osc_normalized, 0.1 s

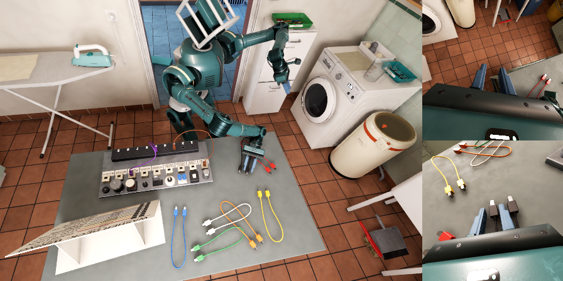R 529 -244 15, 27 -77 -58, -94 -33 0, 29. L 484 176 251, 58 15 -80, 27 -96 1, 28. Base. Camera 600 -785 968, -29 49 -82, 81 58 6

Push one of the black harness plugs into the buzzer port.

[0.000, 0.000, 0.006, 0.000, 0.000, 0.000, 1.00, 0.000, 0.000, 0.000, 0.000, 0.000, 0.000, 0.49, 0.000, 0.000, 0.000]
